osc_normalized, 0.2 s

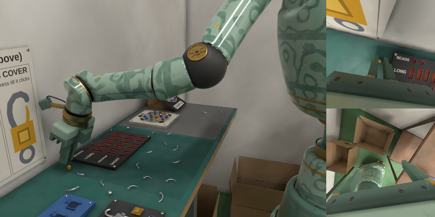R 479 -267 153, 0 0 -100, 0 -100 0, 110. L 130 743 36, 22 30 -93, 81 -58 0, 13. Base. Camera -585 639 392, 93 -21 -31, -22 -97 -1

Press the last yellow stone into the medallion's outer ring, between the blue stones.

[0.000, 0.000, 0.000, 0.000, 0.000, 0.000, -1.00, 0.007, 0.002, -0.032, 0.000, 0.000, 0.000, 0.68, 0.000, 0.000, 0.000]
